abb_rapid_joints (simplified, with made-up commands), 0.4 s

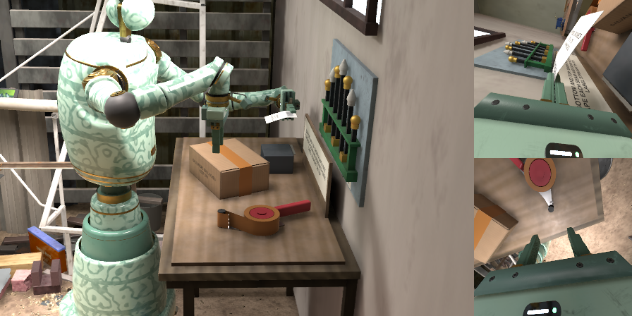R joints 110 66 -88 113 143 -125 91, 431 -328 1081, 1 0 -100, 0 -100 0, 55. L joints 52 22 -11 55 142 -95 37, 632 188 1025, 25 -97 1, 1 0 -100, 0. Torso joints 320. Base. Camera 661 -1893 1693, -10 92 -38, 99 12 2
T_ROB_R: MoveAbsJ [110.3,66.3,-88.2,112.8,143.0,-124.5,91.0], v10, fine, tool0;
T_ROB_R: g_MoveTo 54.7;
T_ROB_L: MoveAbsJ [51.9,22.4,-11.0,55.1,141.6,-95.5,36.6], v10, fine, tool0;
T_ROB_L: g_MoveTo 0.2;
Set_torso [320.0];
Set_base [0.0,0.0,0.0];

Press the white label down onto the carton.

T_ROB_R: MoveAbsJ [110.5,66.4,-88.1,112.3,143.7,-124.8,90.8], v10, fine, tool0;
T_ROB_L: MoveAbsJ [51.9,22.5,-11.0,55.5,141.5,-95.3,36.7], v10, fine, tool0;
T_ROB_L: g_MoveTo 0.0;
Set_base [0.0,-0.2,0.0];
